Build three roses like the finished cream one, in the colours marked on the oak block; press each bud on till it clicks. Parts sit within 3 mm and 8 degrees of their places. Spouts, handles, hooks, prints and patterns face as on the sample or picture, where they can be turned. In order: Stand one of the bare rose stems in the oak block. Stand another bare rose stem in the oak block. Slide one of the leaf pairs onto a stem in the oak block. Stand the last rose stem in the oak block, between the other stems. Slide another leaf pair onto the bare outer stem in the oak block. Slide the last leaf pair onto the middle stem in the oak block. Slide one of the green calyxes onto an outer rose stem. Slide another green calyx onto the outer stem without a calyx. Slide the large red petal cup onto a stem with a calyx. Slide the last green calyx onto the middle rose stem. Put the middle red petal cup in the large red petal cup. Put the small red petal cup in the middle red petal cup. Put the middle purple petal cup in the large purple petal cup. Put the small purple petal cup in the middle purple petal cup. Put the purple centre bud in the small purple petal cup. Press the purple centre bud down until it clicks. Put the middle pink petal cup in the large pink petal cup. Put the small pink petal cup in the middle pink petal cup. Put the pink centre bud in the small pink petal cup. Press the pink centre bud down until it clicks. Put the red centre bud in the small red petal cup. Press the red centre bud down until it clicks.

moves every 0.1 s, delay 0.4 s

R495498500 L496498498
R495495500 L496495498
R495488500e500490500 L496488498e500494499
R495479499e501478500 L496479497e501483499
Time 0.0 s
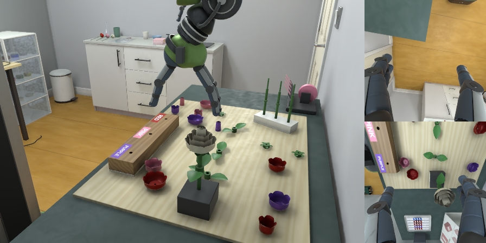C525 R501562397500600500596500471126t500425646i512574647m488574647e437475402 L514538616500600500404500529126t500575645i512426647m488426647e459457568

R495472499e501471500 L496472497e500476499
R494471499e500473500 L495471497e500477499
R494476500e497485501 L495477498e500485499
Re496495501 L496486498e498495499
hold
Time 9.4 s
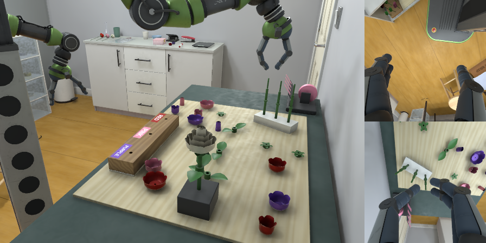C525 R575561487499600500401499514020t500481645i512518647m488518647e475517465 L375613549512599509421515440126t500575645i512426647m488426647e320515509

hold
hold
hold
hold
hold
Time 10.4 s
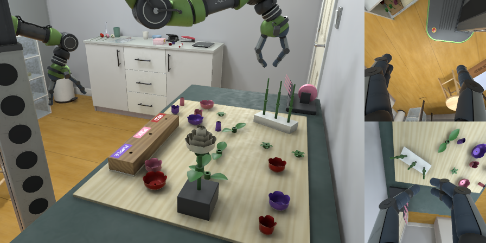C525 R575561493499600500401499511020t500481645i512518647m488518647e477517469 L373613550511599510423515438126t500575645i512426647m488426647e320515508

R504516500
R502523500
R501521500
R500513500
R499506500
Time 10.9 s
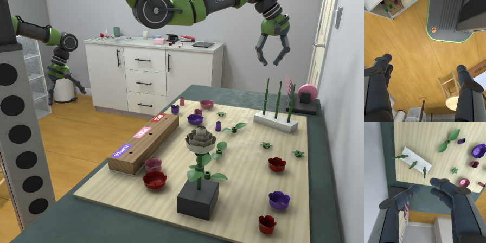C525 R576560493500600500401500511020t500481645i512518647m488518647e477517469 L373613550512599510423515438126t500575645i512426647m488426647e320515508

hold
hold
hold
hold
hold
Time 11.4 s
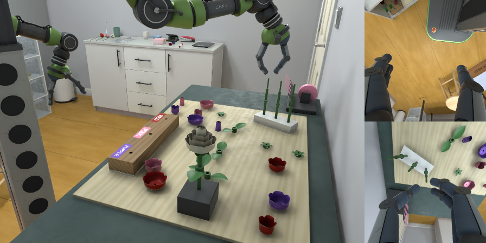C525 R577567494500600500401500511020t500481645i512518647m488518647e477517469 L373613550512599510423515438126t500575645i512426647m488426647e320515508

R499502499
R499507499
R499514500
R498521500500501500500
R498530500
R498536500
R499541500
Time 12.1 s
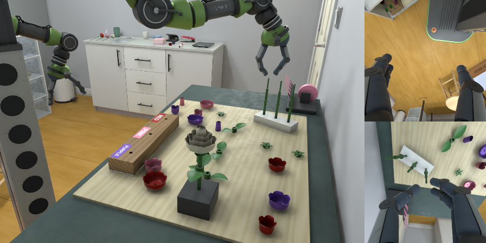C525 R577569493500600500401500511020t500481645i512518647m488518647e477517469 L373613550512599510423515438126t500575645i512426647m488426647e320515508

R499541500
R499537500
R499531500
R499523500
R499516499
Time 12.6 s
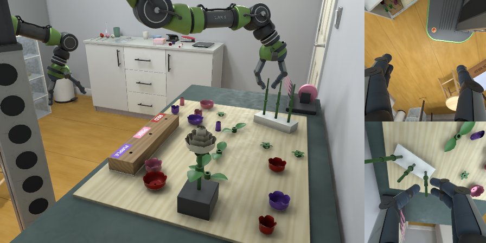C525 R577583494500600500401500512020t500481645i512518647m488518647e478517469 L373613550512599510423515438126t500575645i512426647m488426647e320515508

R498509499
hold
hold
R499499500
hold
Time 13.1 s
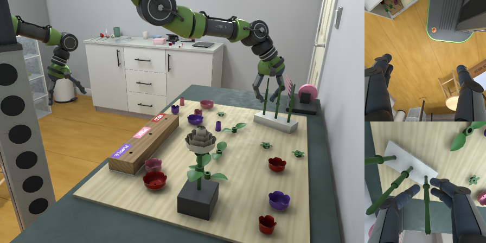C525 R577594494500600500401500512020t500481645i512518647m488518647e480515470 L373613550512599510423515438126t500575645i512426647m488426647e320515508

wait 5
R499498500t500504500i500496500m500496500
Rt500505500i500495500m500495500
R499499500t500505500i500495500m500495500
Rt500505500i500495500m500495500
Rt500505500i500495500m500495500
Rt500505500i500494500m500494500
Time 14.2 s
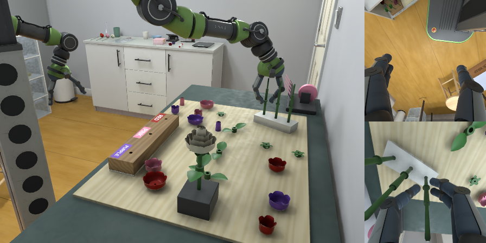C525 R577594494500600500401500512016t500483645i512516647m488516647e480515470 L373613550512599510423515438126t500575645i512426647m488426647e320515508

Rt500501499i500498499m500499499
Rt500504498i500497498m500497498
Rt500507496i500495497m500495497
R499495500t500507497
R499488500
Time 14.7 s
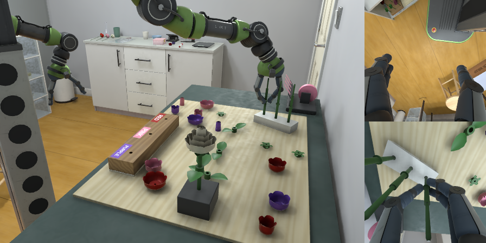C525 R577594494500600500401500512006t500488646i512511648m488511648e480515470 L373613550512599510423515438126t500575645i512426647m488426647e320515508

R498478500
R495467499500501500500
R483462496500504500500
R464463492500507500500
R446470489500510500500
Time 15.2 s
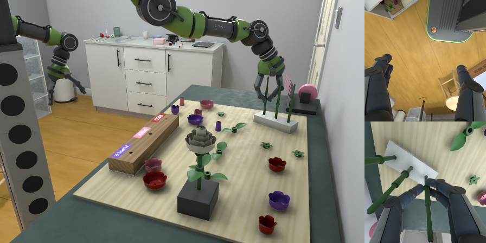C525 R577593494500600500401500512004t500489645i512510646m488510646e480515470 L373613550511599510423515438126t500575645i512426647m488426647e320515508

R435477486500512500500
R430483485500513501500
R428487485500513501500
R428490485500513501500
R428492485499513501500
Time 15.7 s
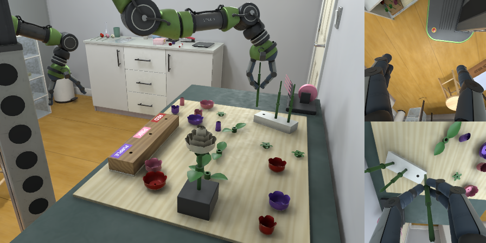C525 R566579491501600500402501520004t500489645i512510646m488510646e469522467 L373613550511599510423515438126t500575645i512426647m488426647e320515508

R428494485499514501500
R428495484500514501500
R428497484500514501500
R428499484500513501500
R428502484500513500500
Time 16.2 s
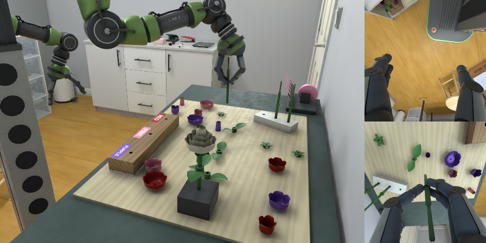C525 R537574486501600500407500537004t500489645i512510646m488510646e444529460 L373613550512599510423515438126t500575645i512426647m488426647e320515508

R430504485500513500500
R435507486500512501500
R444510488500510501500
R457512490500508501500
R471514493500506501500
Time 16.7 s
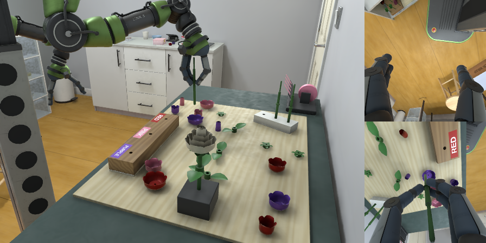C525 R508574480501600500416500555004t500489645i512510646m488510646e420530449 L373613550512599510423515438126t500575645i512426647m488426647e320515508

R484512496500504501500
hold
R497503500
R499501500
hold
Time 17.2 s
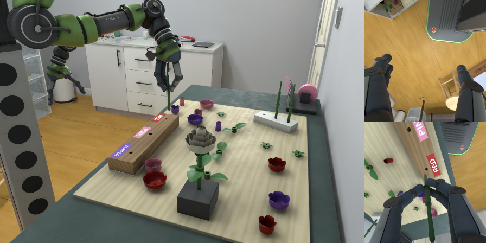C525 R488578475500600500424500565004t500489645i512510646m488510646e406525436 L373613550512599510423515438126t500575645i512426647m488426647e320515508

R500500500
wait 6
R501500501
hold
hold
hold
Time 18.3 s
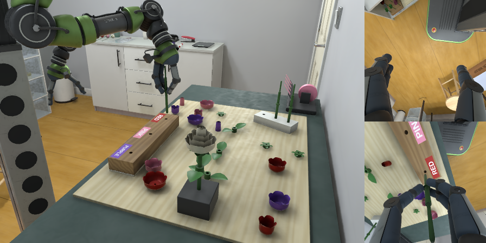C525 R487579475500600500425500566004t500489645i512510646m488510646e405525435 L373613550512599510423515438126t500575645i512426647m488426647e320515508

hold
R499503498
R498506497
R497508496
R497509497
R497509498
R498509499
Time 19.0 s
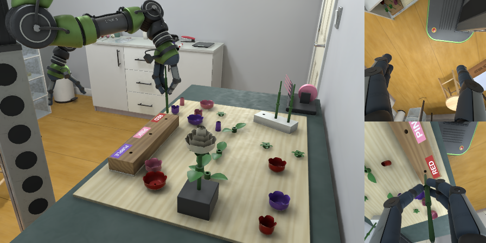C525 R487580475500600500424500566004t500489645i512510646m488510646e405525435 L373613550512599510423515438126t500575645i512426647m488426647e320515508

R499508499
R500507500
hold
hold
hold
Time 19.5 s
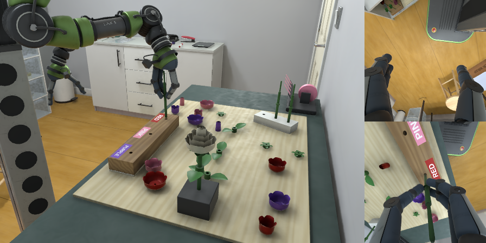C525 R486584474500600500425500566004t500489645i512510646m488510646e404524434 L373613550512599510423515438126t500575645i512426647m488426647e320515508

hold
R501504500
R502508500
R503516499
R503520500
R502521500
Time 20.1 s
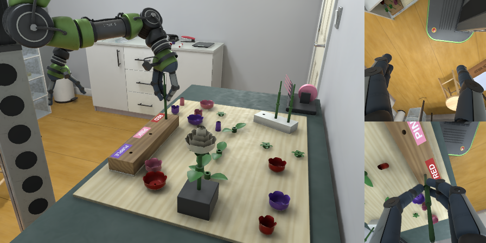C525 R486585474500600500425500566004t500489645i512510646m488510646e404524434 L373613550512599510423515438126t500575645i512426647m488426647e320515508

R501517500
hold
hold
hold
hold
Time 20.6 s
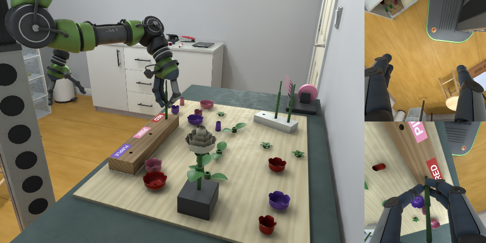C525 R487592474500600500424500566004t500489645i512510646m488510646e405525435 L373613550512599510423515438126t500575645i512426647m488426647e320515508

Rt500504499i500496499m500497499
Rt500501500i500499500m500499500
Rt500499500i500501500m500501500
Rt500498500i500502500m500502500
Rt500497500i500503500m500503500
Rt500496500i500504500m500504500
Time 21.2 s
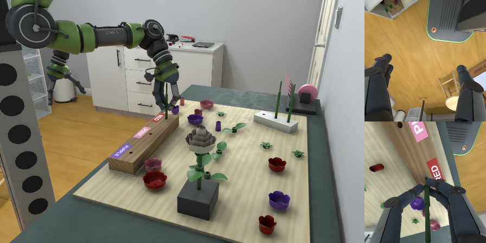C525 R487594474500600500425500566005t500488645i512510646m488510646e405525436 L373613550512599510423515438126t500575645i512426647m488426647e320515508

Rt500495500i500507500m500507500
Rt500496500i500507500m500507500
Rm500504500
Ri500501500m500501500
Rt500496500i500503500m500503500
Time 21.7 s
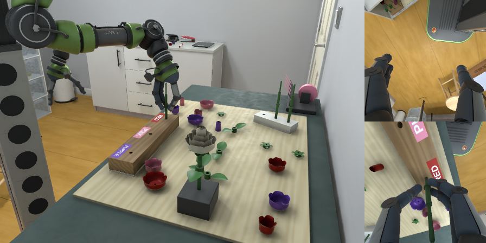C525 R487594474500600500425500566013t500484645i512514647m488514647e405525436 L373613550512599510423515438126t500575645i512426647m488426647e320515508

R499500501i500502500
R498498501
R498491501
R499481500t500503500i500497500m500496500
R500468500t500504499i500497499m500497499
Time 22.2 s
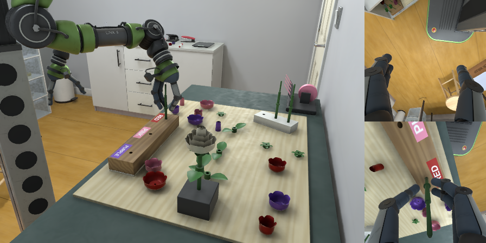C525 R487594474500600500425500566024t500479645i512521647m488520647e405525436 L373613550512599510423515438126t500575645i512426647m488426647e320515508

R501457500t500503500i500497500m500497500
R502446501t500502499i500498499
R507440501t500500501i500499500
R522443503499499500500t500502500i500498500m500498500
R539451504499497500500t500499500i500501500m500499500
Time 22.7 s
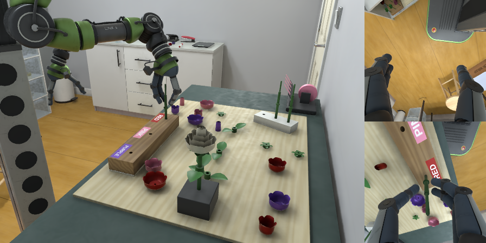C525 R487587474500600500425500566022t500480645i512519646m488519646e404525435 L373613550512599510423515438126t500575645i512426647m488426647e320515508

R554464506499492500500i500500501
R563474507500487500500t500499500m500501500
R568482508500483500500
R570487507500481500500
R571491507500480499500
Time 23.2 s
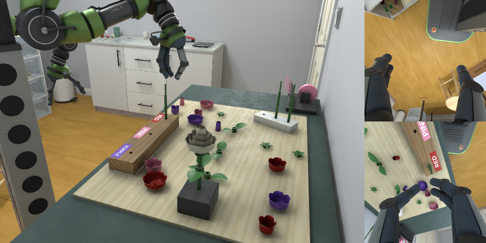C525 R494565475500600500423500564019t500481645i512518646m488517647e409527440 L373613550512599510423515438126t500575645i512426647m488426647e320515508

R571493507500480499500
R570496507500480499500
R570498507500481499500
R570501508500481499500
R570502508500482499500
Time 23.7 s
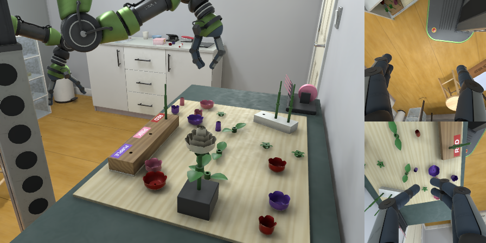C525 R522559478499600500410499544021t500481645i512518647m488518647e429531454 L373613550512599510423515438126t500575645i512426647m488426647e320515508

R570504508501485499500
R569506508501490499500
R568509508
R565512508
R557514507
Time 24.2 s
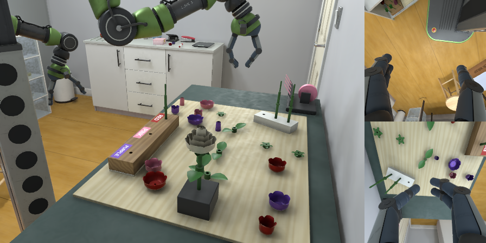C525 R552559481499600499402499518021t500481645i512518647m488518647e453528461 L373613550512599510423515438126t500575645i512426647m488426647e320515508

R547516505
R532516504
R519514503
R508510502
hold
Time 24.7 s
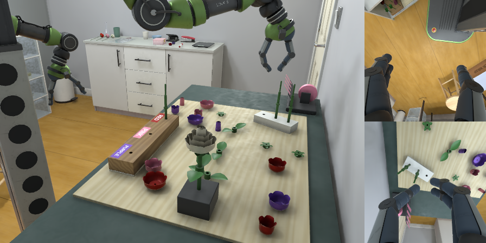C525 R579563484499600500401499511021t500481645i512518647m488518647e476518466 L373613550512599510423515438126t500575645i512426647m488426647e320515508

hold
hold
hold
hold
hold
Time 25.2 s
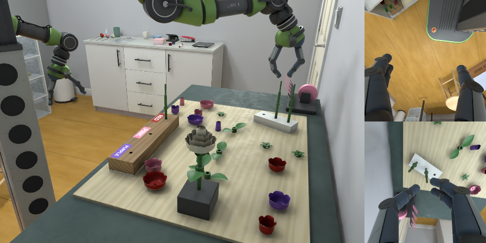C525 R586568485499600500401499512021t500481645i512518647m488518647e484513467 L373613550512599510423515438126t500575645i512426647m488426647e320515508

hold
hold
R498498499
hold
R498498499
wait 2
R498502500
R498507500
R498514500
R498521500
R499529500
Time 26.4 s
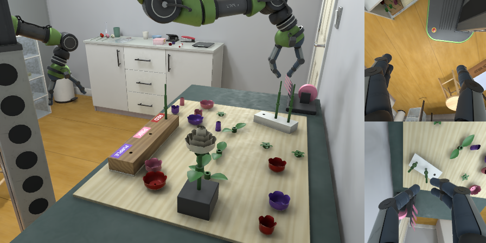C525 R586568485500600500401500512021t500481645i512518647m488518647e484513467 L373613550512599510423515438126t500575645i512426647m488426647e320515508

R499536500
R499540500
R498541500
R498537500
R498531500
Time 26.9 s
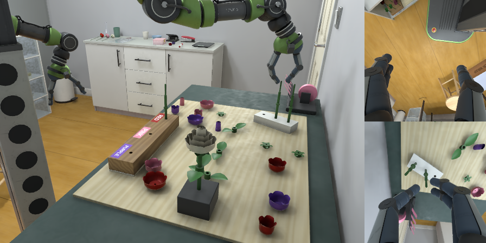C525 R585574485500600500401500512021t500481645i512518647m488518647e484513467 L373613550512599510423515438126t500575645i512426647m488426647e320515508

R499522500
R498515500t500503500i500495499m500496500
R499509500t500504500i500494499m500495500
R499504500t500504500i500494499m500495500
Rt500504500i500495500m500495500
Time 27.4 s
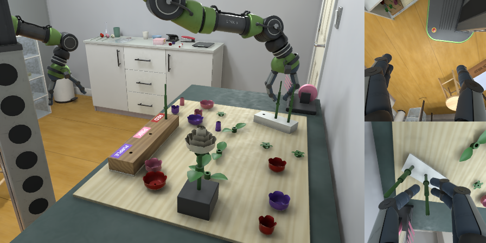C525 R585590485500600500401499512021t500481645i512518647m488518647e487511468 L373613550512599510423515438126t500575645i512426647m488426647e320515508

Rt500504500i500496500m500495500
Rt500504500i500496500m500495500
Rt500499500i500495500m500495500
Rt500501499i500499499m500498499
Rt500505498i500498499m500497498
